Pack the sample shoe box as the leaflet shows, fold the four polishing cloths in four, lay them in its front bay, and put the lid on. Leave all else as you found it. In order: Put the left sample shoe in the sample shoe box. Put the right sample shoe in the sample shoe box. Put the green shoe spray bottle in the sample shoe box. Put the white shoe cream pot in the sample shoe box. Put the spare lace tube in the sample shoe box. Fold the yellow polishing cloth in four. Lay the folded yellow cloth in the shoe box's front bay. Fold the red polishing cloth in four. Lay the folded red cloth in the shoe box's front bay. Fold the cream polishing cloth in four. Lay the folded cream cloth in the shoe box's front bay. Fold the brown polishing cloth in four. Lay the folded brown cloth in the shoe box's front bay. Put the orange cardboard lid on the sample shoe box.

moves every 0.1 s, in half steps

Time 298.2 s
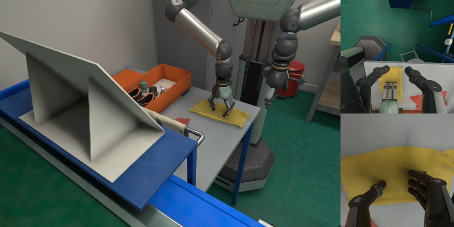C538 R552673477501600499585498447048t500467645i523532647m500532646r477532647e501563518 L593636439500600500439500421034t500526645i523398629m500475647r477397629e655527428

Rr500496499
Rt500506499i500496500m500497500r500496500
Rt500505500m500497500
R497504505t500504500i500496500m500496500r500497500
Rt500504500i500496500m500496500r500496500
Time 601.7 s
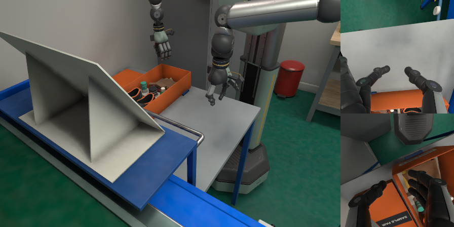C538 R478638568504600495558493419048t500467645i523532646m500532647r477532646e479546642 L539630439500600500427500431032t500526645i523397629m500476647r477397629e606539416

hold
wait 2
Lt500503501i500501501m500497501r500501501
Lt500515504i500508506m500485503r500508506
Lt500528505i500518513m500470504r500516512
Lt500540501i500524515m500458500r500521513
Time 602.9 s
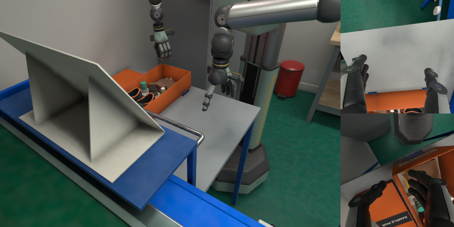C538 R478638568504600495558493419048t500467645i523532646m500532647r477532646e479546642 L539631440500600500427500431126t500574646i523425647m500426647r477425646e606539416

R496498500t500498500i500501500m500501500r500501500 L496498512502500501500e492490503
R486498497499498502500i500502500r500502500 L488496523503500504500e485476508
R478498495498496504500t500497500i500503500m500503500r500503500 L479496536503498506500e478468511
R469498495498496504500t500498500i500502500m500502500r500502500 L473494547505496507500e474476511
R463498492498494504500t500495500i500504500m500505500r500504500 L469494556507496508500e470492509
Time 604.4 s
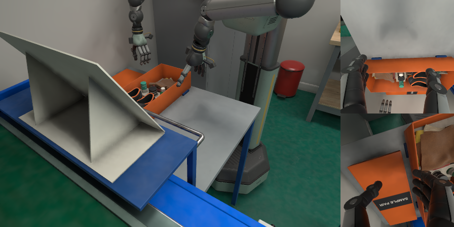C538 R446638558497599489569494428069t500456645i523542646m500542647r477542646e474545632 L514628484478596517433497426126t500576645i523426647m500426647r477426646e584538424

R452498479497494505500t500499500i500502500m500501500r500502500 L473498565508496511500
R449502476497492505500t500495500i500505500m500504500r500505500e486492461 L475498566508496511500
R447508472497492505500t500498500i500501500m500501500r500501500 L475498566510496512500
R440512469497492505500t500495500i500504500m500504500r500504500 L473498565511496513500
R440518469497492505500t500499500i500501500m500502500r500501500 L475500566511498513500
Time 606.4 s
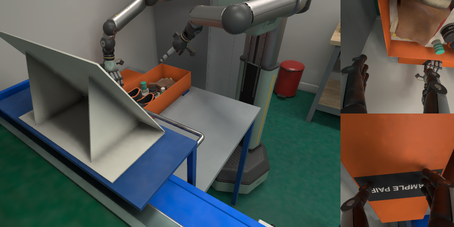C538 R405664533491598481582497442113t500435645i523565647m500565647r477565647e467560588 L491628546447576538442500418126t500576645i523426647m500426647r477426646e552556449

Rt500491500i500509500m500510499r500509500
Rt500495501i500507500m500507500r500507500
Rt500494500m500504500
L505498498
R504496500
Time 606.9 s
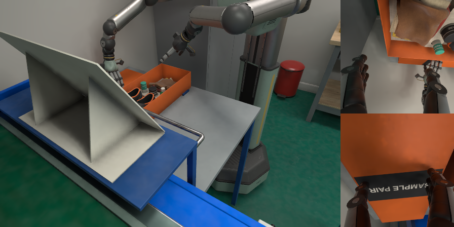C538 R405664533490598481582497442126t500424645i523574647m500574647r477574647e467560588 L491628546447576538442500418126t500576645i523426647m500426647r477426646e552556449

L504498497
hold
hold
hold
R504500500
R504504500500498500500
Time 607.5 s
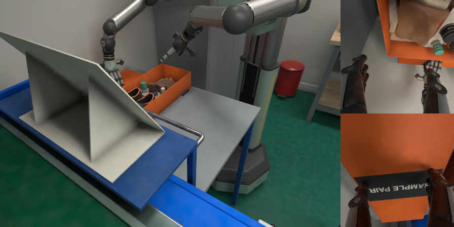C538 R405664533491598481582497442126t500424645i523574647m500574647r477574647e467560588 L491628546447576538442500418126t500576645i523426647m500426647r477426646e552556448

R504508500
R504508500
R504508500
Rt500501500
hold
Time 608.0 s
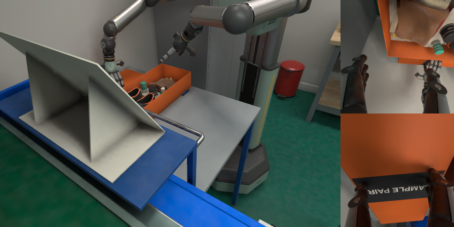C538 R405665533490598481582497443126t500423645i523575647m500574647r477574647e467562587 L491628546447576538442500418126t500576645i523426647m500426647r477426646e552556448

hold
Ri500499500
Rt500502500
R505504503
R508504506
R511504510503500499500i500498501
R515504515t500503501
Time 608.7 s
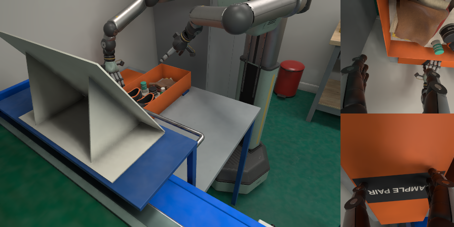C538 R406666533491598482582497443126t500424644i523575646m500574647r477574647e467561588 L491628545447576538442500418126t500576645i523426647m500426647r477426646e552556448

R518504521
R520504526t500502502i500497501
R523504530503500499500t500502502
R526504532504500497500i500496502
R529504535504500497500
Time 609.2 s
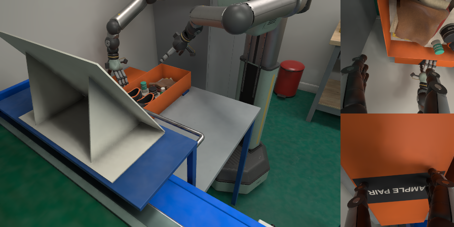C538 R410666540491598483582497443126t500424645i523575646m500574647r477574647e467560597 L491628546447576538442500419126t500576645i523426647m500426647r477426646e552556448

R530504538504500497500t500503501
R530504538504500497500
R528504537i500496501
R528504537504500497500
R530504538
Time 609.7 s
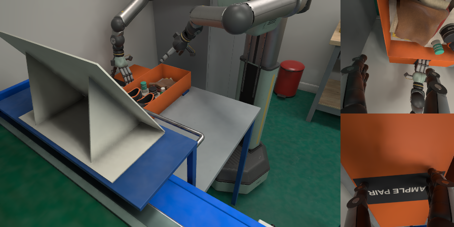C538 R417666549493599486582498443126t500425645i523575646m500574647r477574647e467558607 L491628546447576538442500418126t500576645i523426647m500426647r477426646e552556448

R529504535504500497500
R529504535504500497500t500502501i500496502
R527504534504500497500
R525504534
R523504530503500499500
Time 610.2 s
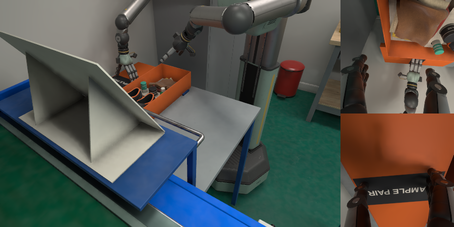C538 R423666557494599488582498443126t500424645i523574647m500574647r477574647e469557616 L491628545447576538442500418126t500576645i523426647m500426647r477426646e552556448

R520504526
R517504520503502499500
R513504514
R509504509503500499500t500502500i500496501
hold
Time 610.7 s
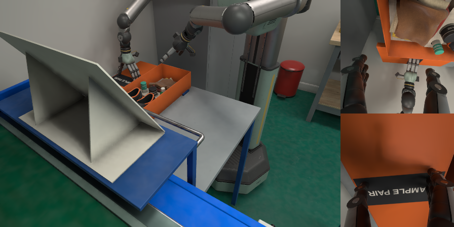C538 R425666561494599489582498443126t500425645i523574646m500574647r477574647e469556620 L491628545447576538442500418126t500576645i523426647m500426647r477426646e552556448

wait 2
Rt500501501
R508504506i500495502
R511504510
R512504515503502499500
R515504519
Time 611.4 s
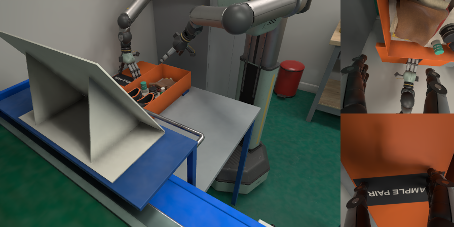C538 R426666562495599490581498442126t500424645i523574647m500574647r477574647e470556621 L491628545447576538442500418126t500576645i523426647m500426647r477426646e552556448

R517504523503500499500i500496502
R522504527t500502501
R525504531504500497500
R525504534505500498500
R525504534i500497501
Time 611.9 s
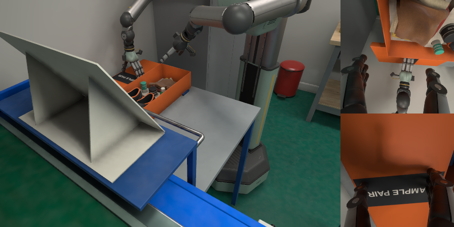C538 R431666568496600492581499442126t500424645i523573647m500574647r477574647e472556627 L491628546447576538442500419126t500576645i523426647m500426647r477426646e552556448

R527504534504500497500
R528504537505500498500
R529504535505500498500
R528504537i500497501
R526502536504500497500
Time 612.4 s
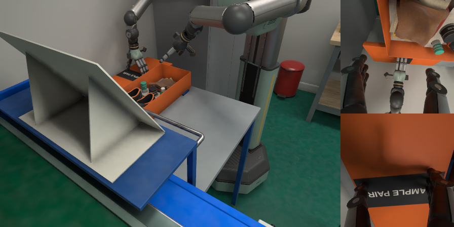C538 R437666577497600495581499442126t500424645i523573647m500574647r477574647e475556634 L491628545447576538442500418126t500576645i523426647m500426647r477426646e552556448

R527504534505500498500
R525504531505500498500i500498501
R524502528
R522502527503500499500
R519504524503500499500
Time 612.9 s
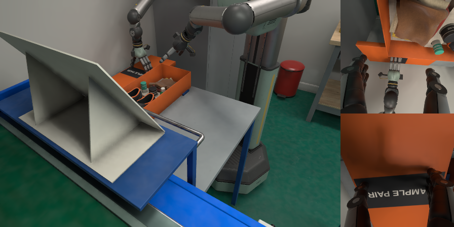C538 R442666584499600498581500442126t500424645i523573647m500574647r477574647e478556640 L491628545447576538442500418126t500576645i523426647m500426647r477426646e552556448

R515504519503500499500
R513502514503500499500i500498501
R512502511m500499500
hold
R506504505i500499500
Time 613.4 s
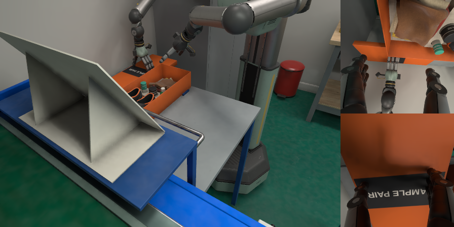C538 R444666587499600499581500442126t500424645i523573647m500574647r477574647e479556642 L491628546447576538442500418126t500576645i523426647m500426647r477426646e552556448

Rm500499500
hold
Rm500499500
R504500505 L503498506
R504498505 L503498511501500503500
R505496503 L503498511
R504494502t500501500 L506500510501500503500
